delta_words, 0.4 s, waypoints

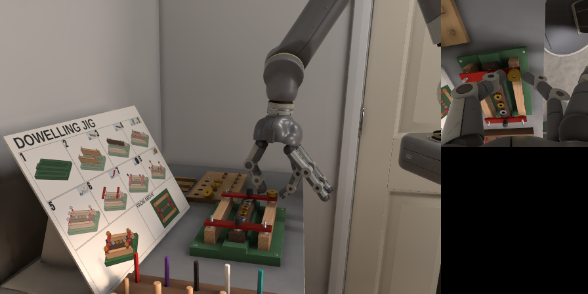R 131 296 851, -4 100 0, 91 4 -40, 31, tips 0 -28 176, 30 124 158, 0 26 178, -30 125 157. Base. Camera 1243, 0 23 97, 100 -2 0

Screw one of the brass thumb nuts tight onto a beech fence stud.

R right 0 cw 1 close 10t500504500i500502499m500495500r500500500 B500500500
